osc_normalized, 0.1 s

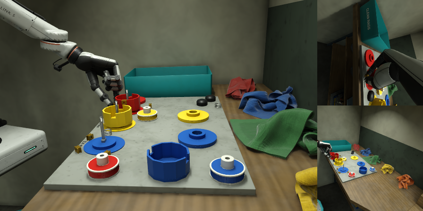R 383 330 843, 47 -24 -85, 45 89 0, 0, tips 21 52 177, 23 78 178, 9 62 94, -14 58 84, -30 58 75. Base. Camera 898 -397 1095, -40 87 -30, 92 40 -5

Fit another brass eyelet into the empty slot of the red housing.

[0.004, 0.003, 0.077, 0.005, 0.008, 0.021, 0.99, 0.000, 0.000, 0.000, 0.000, 0.000, 0.000, 0.000, 0.000, 0.000, 0.000, 0.010, -0.008, 0.000, 0.000, 0.000, 0.000, 0.000, 0.000]
